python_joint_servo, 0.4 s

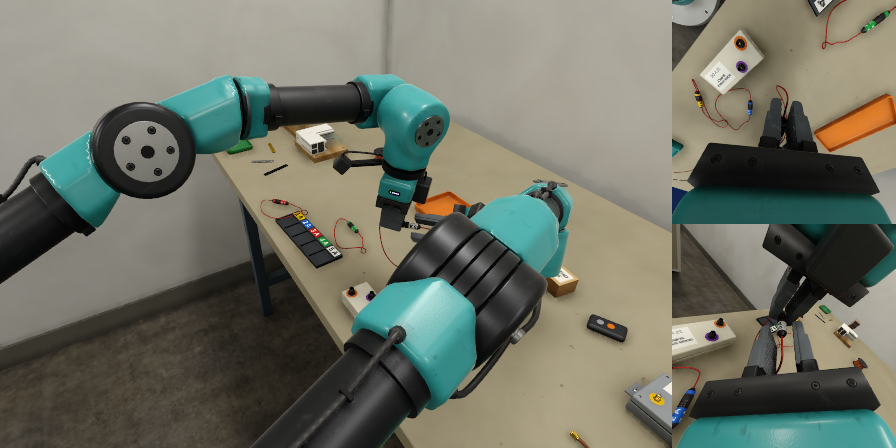R joints 10 68 43 63 102 25, 753 -172 135, -20 98 -1, 73 16 66, 23. L joints -24 72 36 155 -85 132, 735 -126 152, -2 14 -99, 98 22 1, 11. Camera 165 -393 600, 67 45 -59, 54 -84 -4
right.servo_j([0.166, 1.188, 0.750, 1.095, 1.773, 0.433])
right.gripper.move(0.023)
left.servo_j([-0.411, 1.259, 0.635, 2.706, -1.487, 2.296])
left.gripper.move(0.011)

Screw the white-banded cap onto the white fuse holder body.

right.servo_j([0.163, 1.185, 0.736, 1.110, 1.777, -0.420])
left.gripper.move(0.000)
